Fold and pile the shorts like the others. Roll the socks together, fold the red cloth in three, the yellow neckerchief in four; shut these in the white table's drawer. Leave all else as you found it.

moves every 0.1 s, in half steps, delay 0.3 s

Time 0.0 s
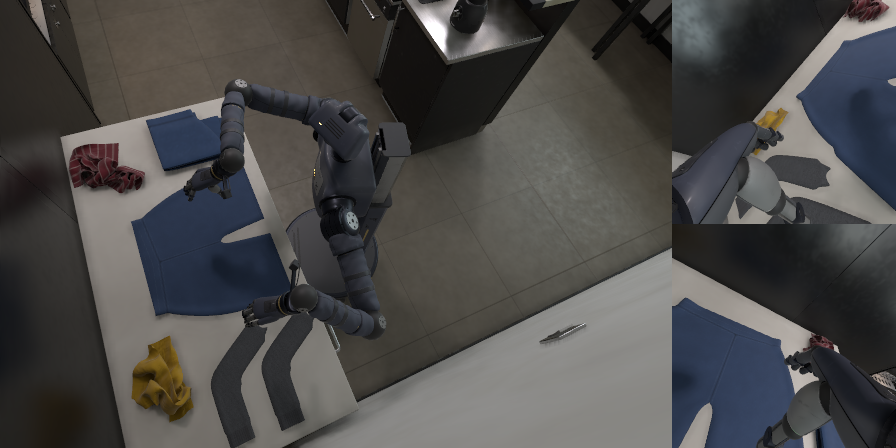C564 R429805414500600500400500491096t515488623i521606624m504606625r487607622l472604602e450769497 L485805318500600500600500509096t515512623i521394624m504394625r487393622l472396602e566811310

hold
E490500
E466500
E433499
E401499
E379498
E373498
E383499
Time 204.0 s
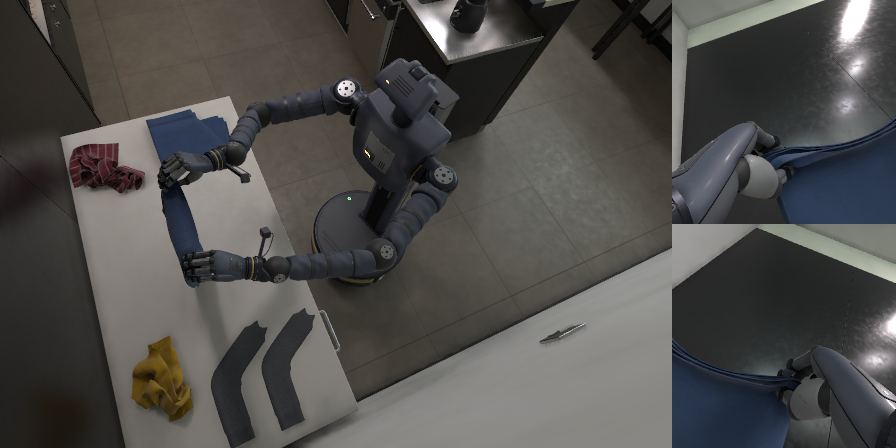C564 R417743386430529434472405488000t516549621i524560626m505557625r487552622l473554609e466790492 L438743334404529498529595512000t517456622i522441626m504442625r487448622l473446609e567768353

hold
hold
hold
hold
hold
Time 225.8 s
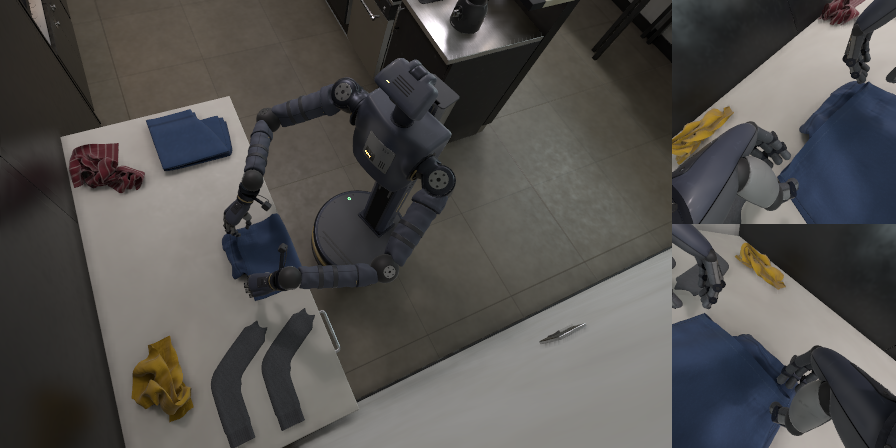C564 R456844402512599490425502434026t516528623i521568625m504570625r487570622l472572609e474810503 L476844352502599516600497506025t515472624i521432625m504430625r488430622l473428609e579802353

R535510514507488508500t501516495i500490497m500495499 L531510529492512501500t499509503i500498501m500502501
R525506510504492505500t500503500i500498500m500499500 L521508519493510500500t500496500i500503500m500502500r500501500
R515504504503494502500t501511497i500495499m500496499 L510506510t499507502i500496501m500499501
R504502501t499488503i500506502m500501501 L505502504500502500500i500498501m500500501
R500500500t499490503
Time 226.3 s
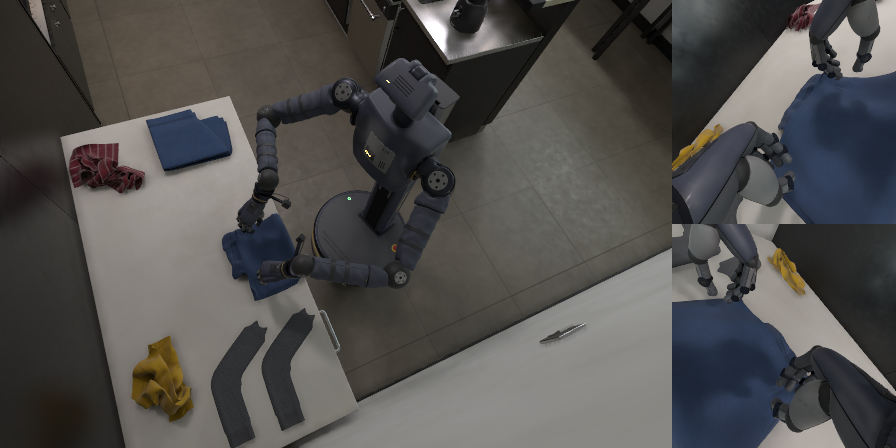C564 R467847407501600499438500422006t516540621i521559623m504564624r487565622l472567609e474810507 L486847362500600501599500488014t515465623i521438624m504435625r488435622l473433609e589805349

Lm500501500
hold
hold
R500502500 L499502502
R500508500 L498508503
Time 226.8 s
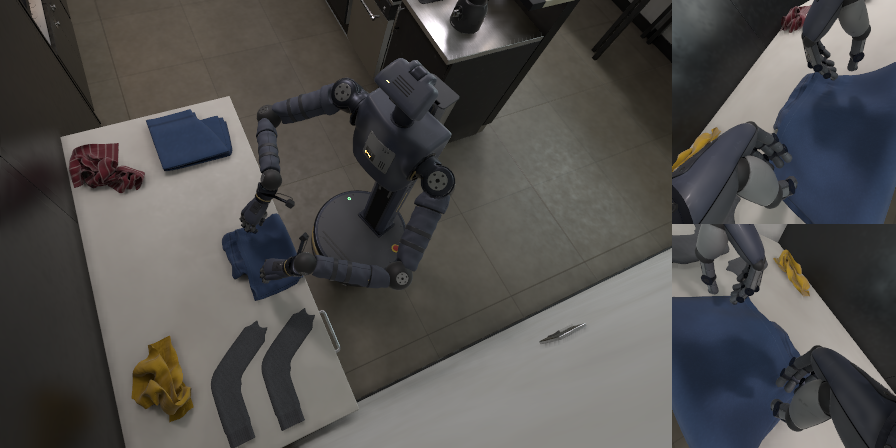C564 R468848407500600500439500420018t515531624i521564625m504564625r487565622l472567609e474810507 L487848362500600500599500487019t515470624i521435626m504436626r488435622l473433609e590806349

R500516503 L498518506
R502524504 L498524509
R501530506 L499528512
R502536507 L499534514
R501536506 L499536514
R501532506 L499532514
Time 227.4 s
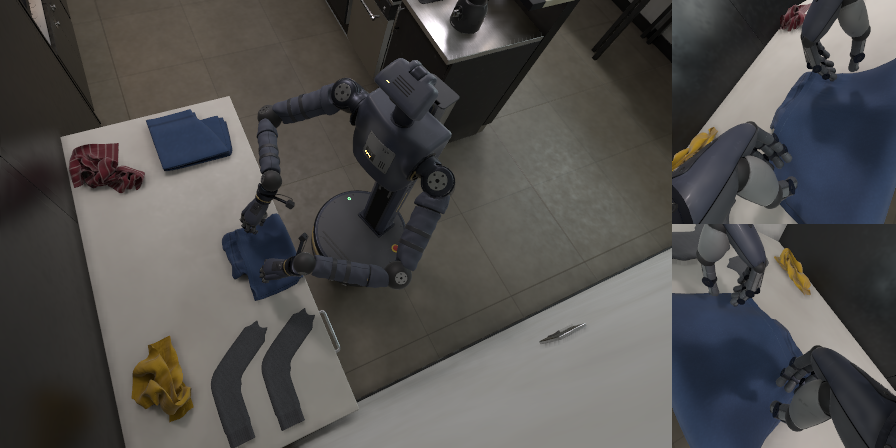C564 R468851408500600500439500420020t515530625i521564625m504564625r487565622l472567609e475811507 L487851363500600500599500487019t515470624i521436626m504436626r488435622l473433609e589807350

R502524504 L500524510
R502518504 L500518507
R500510503 L499510504
hold
hold
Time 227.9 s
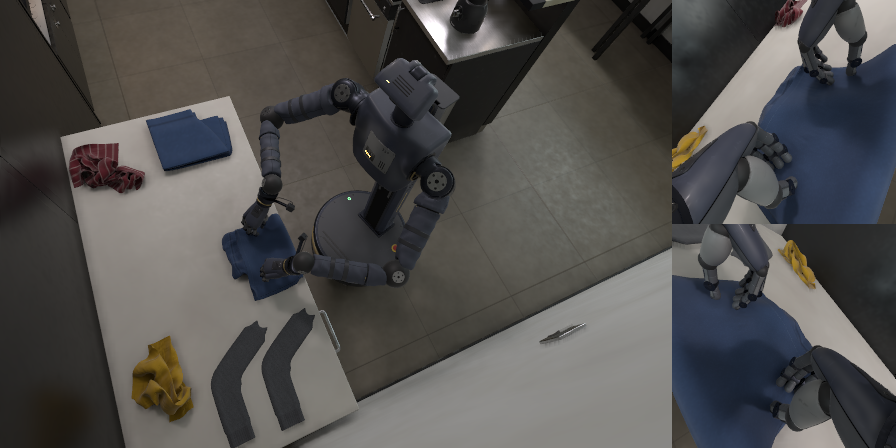C564 R469859409500600500439500420020t515530625i521564625m504564625r487565622l472567609e477814509 L486859367500600500599500487019t515470624i521436626m504436626r488435622l473433609e589811353

R502504501 Lm500499500
R511502506t500499499 L510502503t501501501
R521502509 L520502507
R527502511 L525504510
R527502511t500498500 L527504511
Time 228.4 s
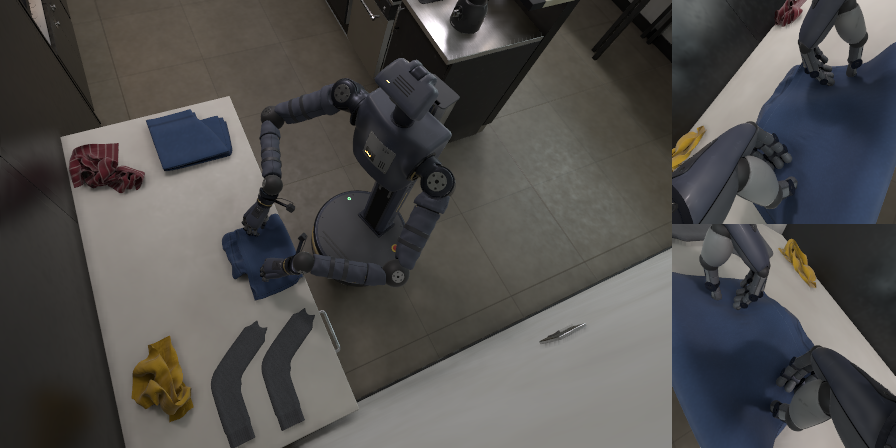C564 R469860410500600500439500421019t515530624i521564625m504565625r487565622l472567609e477815510 L487860368500600500599500487019t515470624i521436625m504436625r488435622l473433609e590812353

R527502511t500502500i500499500m500499500r500495500l501495500 L527502511
R527502511t501508498i500496499m500498499 L525502510t501502500
R527502511t501514497i500493498m500496499 L525504510
R524502511t501513497i500493498l500498500 L525504510
R515502507t501506498r500499500e499498504
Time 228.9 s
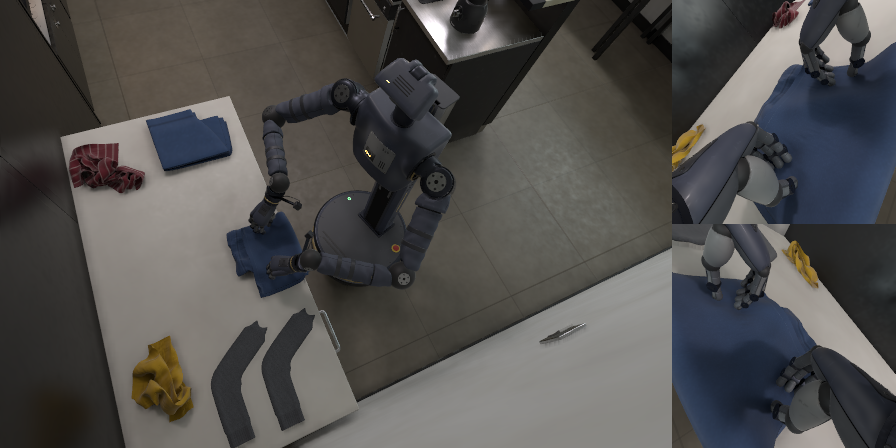C564 R476860413500600500439500421017t515532623i521564625m504564625r487561622l473563609e478816512 L493860370500600500599500487019t515470625i521435626m504436625r488435622l473433609e595813351

Rt500499500i500499500r500498500l500498500 L508502503
Rt500495502i500501501r500497500l500498500
Rt499494502i500502501 Lt500502500
Rt499494502m500500501l500499500
Ri500502501l500499500
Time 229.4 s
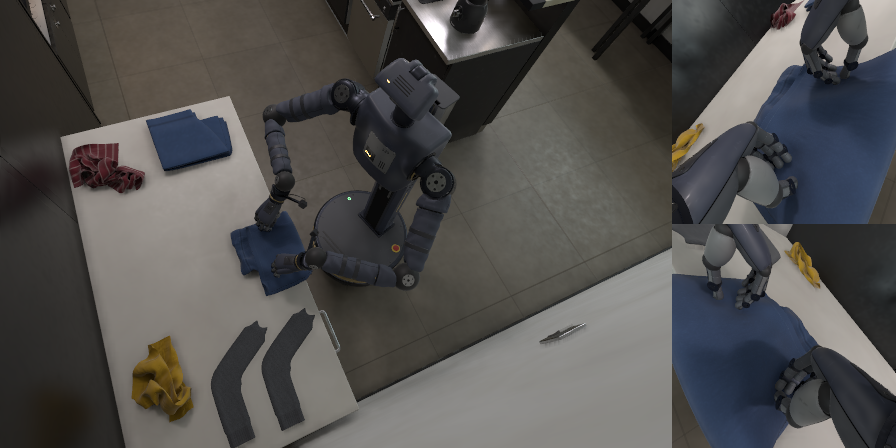C564 R479860414500600500439500421003t516542621i521558623m504561624r487559622l473560609e479816513 L496860372500600500599500487020t515470624i521435626m504436625r488435622l473433609e598813351

R502494501t500496502i500502501 L501496498t500503500i501500499m500499500r500499500
R502482501t500495501i500504501m500502500r500504500l500503500 L502484497
R503466502t500492501i500506500m500504500r500508500l500508500 L505466496t500504501i501498500m500497501r500498500l500498500e503480487
R505450504t500493501i500506501m500505501r500509500l500508500 L507450498t500502500i500498500m500498500
R505450506t500493501i500506501m500505501r500508500l500508500 L510450497i499497501m500498500r500497500l500497500
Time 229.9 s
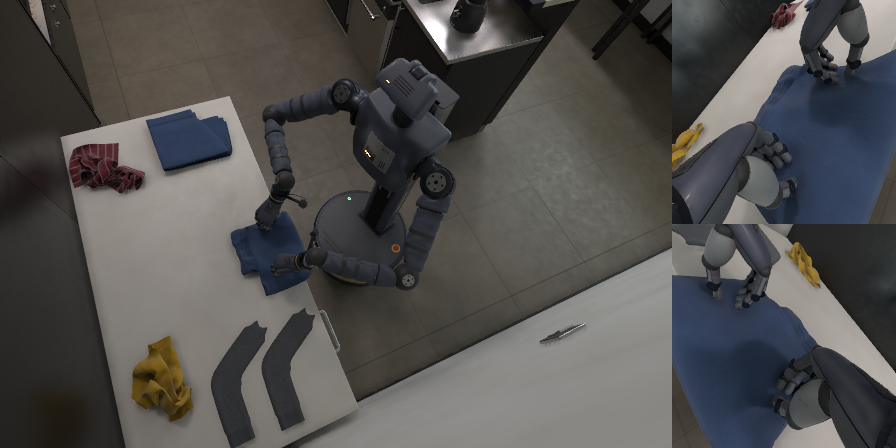C564 R480859414500600500439500420010t515535623i521559625m504561625r487557622l473559609e478816513 L496859372500600500599500487021t515471624i521436625m504435625r488435622l473433609e598813351

R508464509499502502500 L514464498499500502500r500498500
R511482511498502503500t500496500i500504500m500504500r500504500l500505500 L518484499499498504500t500502500i499497500m500497500r500497500l500497500
R516494512494502505500 L523494500501496508500i500498500
R522500514491504508500t500496500i500503500m500504500r500504500l500504500 L527500501500494513500t500504500i500497500m500496500r500496500l499496500
R528502516487506513500 L530500503501494518500
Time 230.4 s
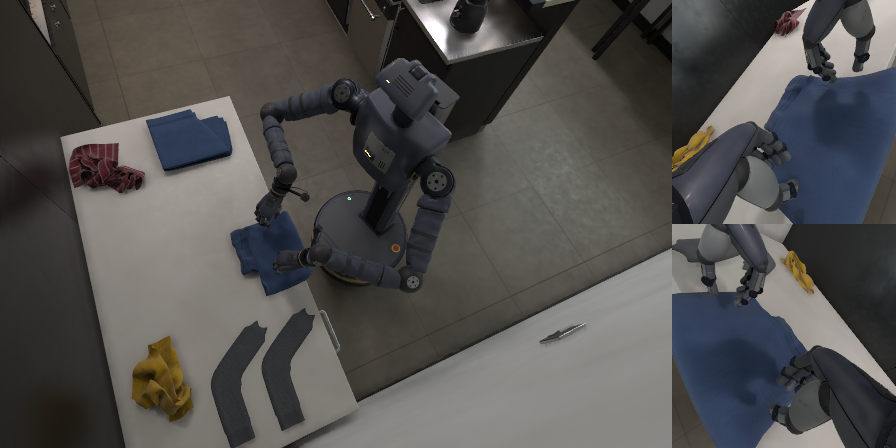C564 R481849416499600499439499421027t515526625i521568626m504567626r487568622l472570609e476813513 L499849371499600500599501487027t515474624i521432626m504433625r488432622l473430609e600809348

R529502518482508517500t500496500i500503500m500503500r500503500l500503500 L535502504500492523500t500504500i500496500m500497500r500496500l500496500
R531502519481510518500 L538500504499492527500m500498500r500498500l500498500
R531502519479510521500t500497500i500504500m500503500r500503500l500504500 L538500506501490531500t500503500i500496500m500497500r500497500l500497500
R533502520477510523500l500503500e527526524 L540502508503490532500
R534502521476512524500t500496500i500504500m500504500r500504500l500504500e530528523 L541504509502490534500t500504500i500497500m500496500r500497500l500496500
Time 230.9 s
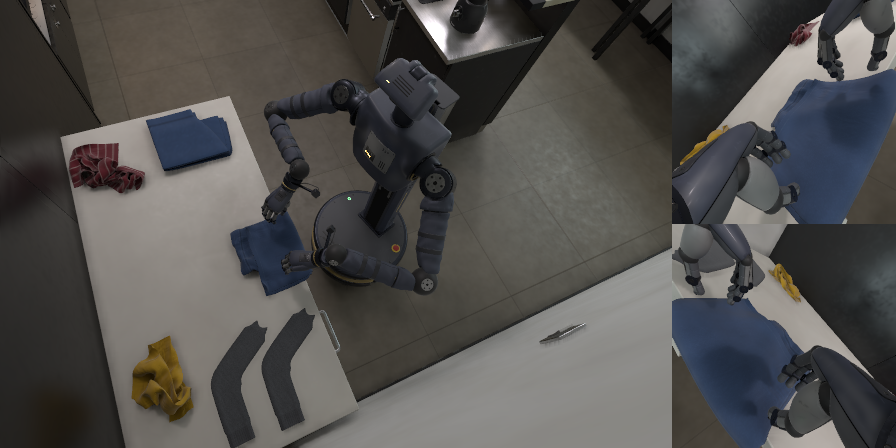C564 R488849420486598486435481426037t515521624i521573626m504573626r487573622l472575609e481818520 L507849371480598499598520494037t515479624i521427625m504427625r487426622l473424609e617812347

R534502521473512525500 L541502509500488536500
R534504518473510525500t500496500i500503500m500504500r500504500l500503500 L540502508500488536500t500504500i500497500m500496500r500496500l500497500
R531504519475510526500 L537504508500490536500r500497500l500498500
R529502518476510524500t500496500i500503500m500503500r500503500l500503500 L535504507502490534500t500504500i500496500m500497500r500496500l500497500
R528502516476510522500 L532506507502490534500
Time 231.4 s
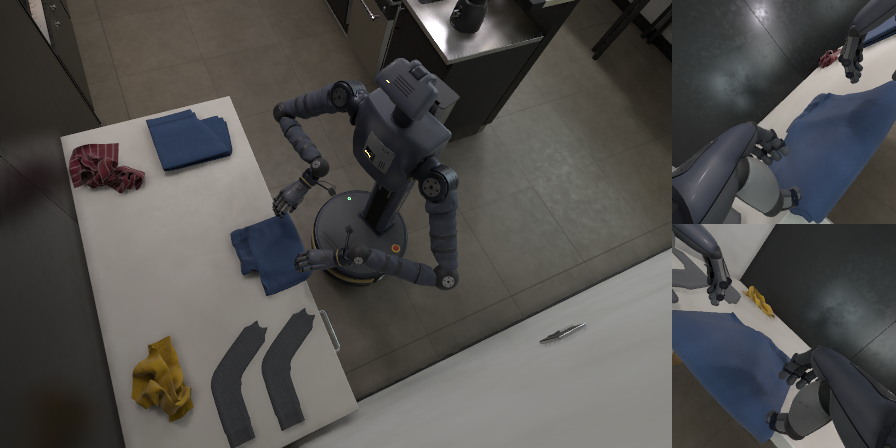C564 R495849424466589469435454439046t515517624i521577626m504577626r487577622l472580609e488824525 L516848373454589497589546503045t515483624i521423626m504423625r487423622l473420609e635818354

R523504516477508523500t500496500i500504500m500503500r500504500l500504500 L529506505501492531500t500504500i500496500m500497500r500497500l500496500
R520504513479506521500e524516506 L526506502501494528500
R519506512480504520500t500496500i500504500m500504500r500504500l501503500e518512503 L522508501499494527500t501504500i500496500m500496500r500496500l500496500
R516510512481504518500l500502500e518512503 L520514503499496527500l500498500
R516516512483502519500t501496500i500504500m500504500r500503500l500503500 L520516503499498527500t500503500i500496500m500496500r500496500l500498500
